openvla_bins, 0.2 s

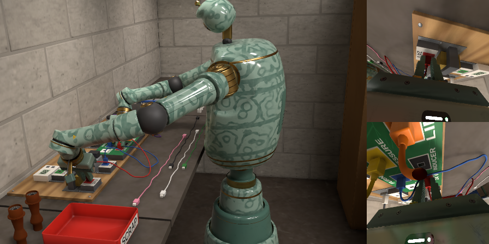R -267 92 1658, -9 96 -28, 97 2 -22, 15. L -333 190 1354, 14 62 77, -98 -4 21, 15. Base. Camera 641, -4 -95 -31

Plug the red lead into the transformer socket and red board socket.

128 128 128 128 128 128 0 128 128 128 128 128 128 0 128 128 128
